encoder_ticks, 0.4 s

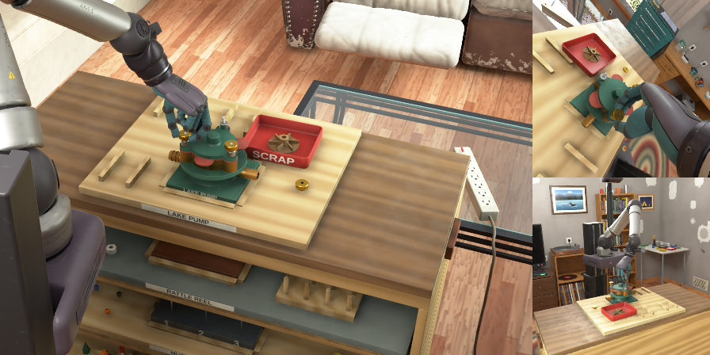R joints -31 42 -56 108 5 36 73, 493 -178 134, 0 9 -100, -1 -100 -9, 18, tips 12 30 124, 25 63 125, 6 63 125, -10 43 56, -21 41 51. Torso joints 786. Camera -941 -431 1107, 80 5 -60, 9 -100 3
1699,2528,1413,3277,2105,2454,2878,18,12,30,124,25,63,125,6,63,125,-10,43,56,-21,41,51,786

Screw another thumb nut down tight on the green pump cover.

1700,2530,1414,3275,2107,2458,2881,26,11,25,124,25,68,125,6,68,125,-10,43,55,-21,41,51,786
